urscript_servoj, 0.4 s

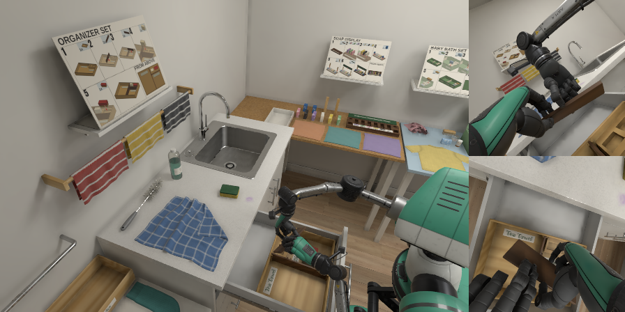R joints 108 14 -81 63 -83 104 -108, 543 -1 188, -66 26 -71, 66 -26 -71, 28, tips 17 18 107, 16 76 108, 6 45 64, -10 42 57, -22 42 52. L joints 45 37 -38 134 5 -61 45, 550 45 208, 65 -24 -72, -68 25 -69, 3, tips 15 -38 124, 24 -56 125, 6 -57 125, -10 -40 61, -21 -40 55. Torso joints 165. Base. Camera 486 764 1164, 31 -74 -59, -92 -40 1
servoj([1.8816, 0.2450, -1.4060, 1.1021, -1.4487, 1.8117, -1.8779]) # right
rq_move(181) # right
set_thumb([0.017, 0.018, 0.107]) # right
set_index([0.016, 0.076, 0.108]) # right
set_middle([0.006, 0.045, 0.064]) # right
set_ring([-0.010, 0.042, 0.057]) # right
set_little([-0.022, 0.042, 0.052]) # right
servoj([0.7815, 0.6506, -0.6667, 2.3405, 0.0841, -1.0597, 0.7792]) # left
rq_move(246) # left
set_thumb([0.015, -0.038, 0.124]) # left
set_index([0.024, -0.056, 0.125]) # left
set_middle([0.006, -0.057, 0.125]) # left
set_ring([-0.010, -0.040, 0.061]) # left
set_little([-0.021, -0.040, 0.055]) # left
set_torso([0.165])
set_base([0.000, 0.000, 0.0000])

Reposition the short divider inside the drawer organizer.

rq_move(182) # right
set_thumb([0.018, 0.017, 0.107]) # right
set_ring([-0.010, 0.043, 0.057]) # right
set_little([-0.021, 0.042, 0.052]) # right
rq_move(254) # left
set_thumb([0.016, -0.052, 0.119]) # left
set_index([0.023, -0.051, 0.123]) # left
set_middle([0.006, -0.050, 0.122]) # left
set_ring([-0.010, -0.041, 0.058]) # left
set_little([-0.021, -0.041, 0.052]) # left
